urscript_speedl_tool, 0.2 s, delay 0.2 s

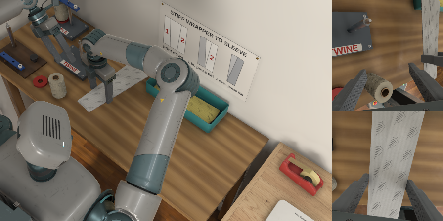R -172 1222 961, 0 100 0, 70 0 -71, 80. L -320 1200 1100, 46 82 -35, 65 -58 -50, 90. Base. Camera 1340, 4 81 59, 100 -5 0

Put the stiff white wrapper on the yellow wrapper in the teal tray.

speedl(in_tool([0.135, 0.036, 0.003, 0.00, 0.00, 0.65]), a=5) # right
rq_move(104) # right
speedl(in_tool([0.000, 0.000, 0.000, 0.00, 0.00, 0.00]), a=5) # left
rq_move(76) # left
set_base([0.000, 0.000, 0.00])
